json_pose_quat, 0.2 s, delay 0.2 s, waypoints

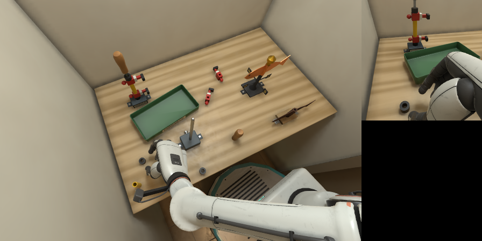R 538 372 64, 34 41 -85, 77 -64 0, 25, tips 21 34 177, 21 99 178, 9 62 106, -14 57 94, -30 56 85. Base. Camera 376 336 711, 32 -21 -92, -57 -82 -1
{"arm": {"position": [0.538, 0.372, 0.064], "rotation": [0.119, -0.871, -0.406, -0.249], "gripper": 0.025, "thumb": [0.021, 0.034, 0.177], "index": [0.021, 0.099, 0.178], "middle": [0.009, 0.062, 0.106], "ring": [-0.014, 0.057, 0.094], "little": [-0.030, 0.056, 0.085]}, "base": [0.000, 0.000, 0.000]}

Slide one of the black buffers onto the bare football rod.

{"arm": {"position": [0.547, 0.382, 0.050], "gripper": 0.026, "thumb": [0.022, 0.034, 0.177], "ring": [-0.014, 0.057, 0.095], "little": [-0.030, 0.055, 0.085]}}
